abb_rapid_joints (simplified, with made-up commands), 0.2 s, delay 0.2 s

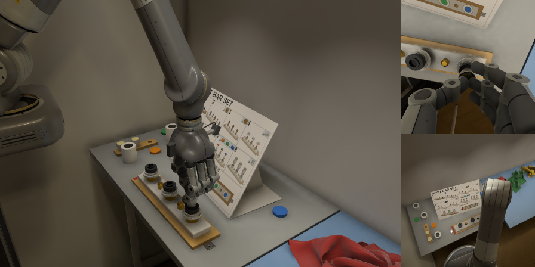R joints 21 34 -17 123 16 29 14, 413 -257 135, 0 0 -100, 21 -98 0, 0, tips 0 -11 173, 30 13 178, 0 9 176, -30 13 178. Torso joints 868. Camera 76 -922 664, 43 78 -45, 87 -49 -2
MoveAbsJ [20.7,34.5,-17.3,123.3,15.7,29.2,14.1], v10, fine, tool0;
g_MoveTo 0.0;
Set_thumb [0.0,-10.6,173.3];
Set_index [30.3,12.9,178.1];
Set_middle [0.0,9.5,176.3];
Set_ring [-30.3,13.1,178.2];
Set_torso [867.8];

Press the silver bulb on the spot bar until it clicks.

MoveAbsJ [19.4,32.5,-18.5,124.1,14.4,30.5,14.7], v50, fine, tool0;
g_MoveTo 70.9;
Set_thumb [0.0,-51.6,176.3];
Set_index [30.3,34.2,178.1];
Set_middle [0.0,43.2,178.5];
Set_ring [-30.3,34.3,178.2];
